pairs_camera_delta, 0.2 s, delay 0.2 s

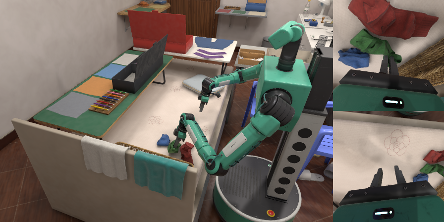R 254 -18 1740, -17 81 57, -10 56 -82, 35. L 60 226 1559, -34 85 40, 7 45 -89, 5. Base. Camera 1150, 0 -82 -57

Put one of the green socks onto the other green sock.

R: position x=+0 y=+0 z=+0 | L: position x=+4 y=-18 z=+33 rotation rx=-4.2 ry=+0.5 rz=+0.7 grip=-1 | base forward=+0 left=+0 turn_left=+0.0
